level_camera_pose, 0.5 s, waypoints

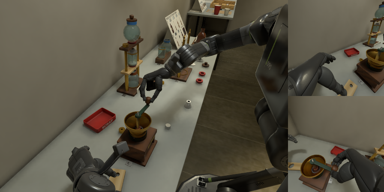R 28 446 607, -21 86 -47, -91 0 41, 14, tips 16 30 124, 25 57 125, 6 61 125, -11 43 56, -22 42 50. L -124 487 338, 20 83 53, 80 17 -57, 96, tips 15 12 123, 21 -106 124, 4 -106 125, -13 -107 122, -28 -104 102. Base. Camera 650, 1 58 81, 100 -2 0
R507612402479586453409500541014t500500500i500500500m500500500r500500500l500500500 L469622335520583553580517443096t500500500i500500500m500500500r500500500l500500500 B500500500

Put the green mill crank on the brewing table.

R507602401485593466409500541000t501520493i497489495m500489495
